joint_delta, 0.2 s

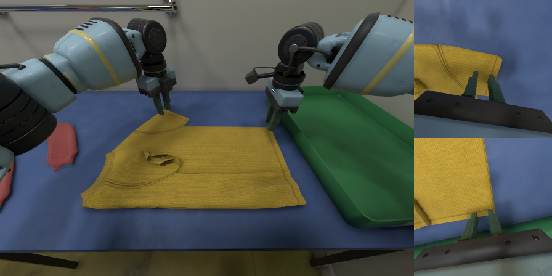R joints 142 33 -97 83 -79 93 -41, 607 -194 44, -1 0 -100, 100 0 -1, 23. L joints 134 14 -84 50 90 -99 -86, 688 148 42, -1 0 -100, 84 -54 -1, 23. Torso joints 212. Base. Head 0 45. Camera 255 0 331, 71 0 -71, 0 -100 0

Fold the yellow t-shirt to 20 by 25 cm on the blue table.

R491493498484493493491500 L494469496438489512467500 B500500500 E499500
